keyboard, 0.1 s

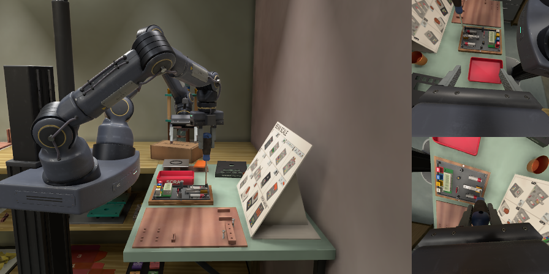R 4 255 1150, 0 100 -1, 93 0 37, 33. L -92 285 1374, 3 71 -71, -100 0 -4, 90. Base. Camera 443, 0 19 98, 100 -1 0

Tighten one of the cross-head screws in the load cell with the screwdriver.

R> e12 x33
